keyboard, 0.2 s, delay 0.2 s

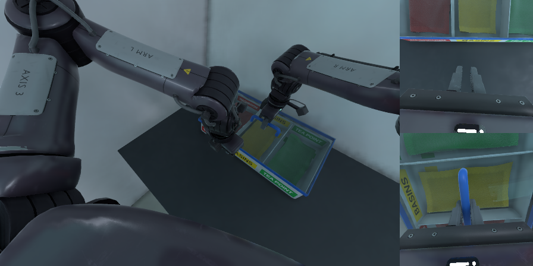R 277 484 415, 0 100 0, -69 0 -72, 13. L 89 441 274, 22 96 20, 66 0 -75, 16. Base. Camera 1409, 0 79 61, 100 0 0

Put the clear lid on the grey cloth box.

R> d1 f3 s2 x13
